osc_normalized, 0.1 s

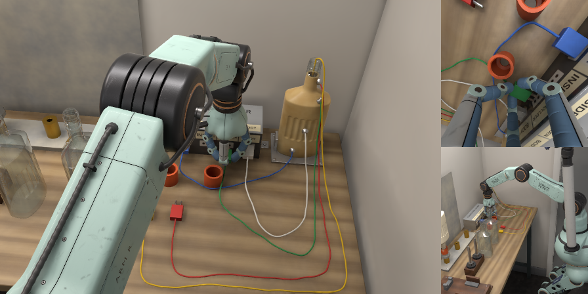R 625 9 46, -4 -4 -100, 98 21 -4, 15, tips 0 -10 142, 17 4 144, -18 5 145. Base. Camera -41 -185 776, 67 21 -71, 33 -94 3

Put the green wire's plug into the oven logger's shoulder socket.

[0.009, 0.002, -0.002, 0.000, 0.000, 0.000, 1.00, 0.000, 0.000, 0.000, 0.000, 0.000, 0.000, 0.000, 0.000, 0.000, 0.000, 0.000, 0.000]
